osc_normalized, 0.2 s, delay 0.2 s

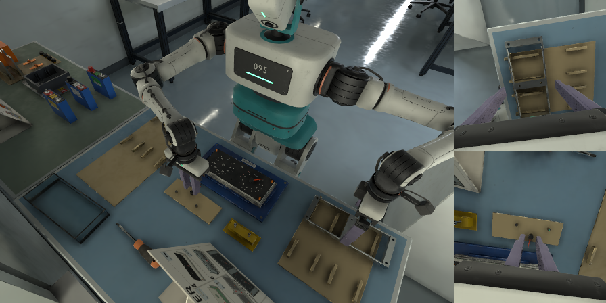R 472 -22 42, 0 0 -100, 3 -100 0, 29. L 280 438 68, 0 0 -100, 100 3 0, 128. Base. Camera 755 340 748, -52 -40 -76, -61 79 1

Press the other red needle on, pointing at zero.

[0.000, -0.003, -0.009, 0.000, -0.005, -0.030, 0.55, 0.000, 0.000, 0.000, 0.000, 0.000, 0.000, -0.99, 0.000, 0.000, 0.000]
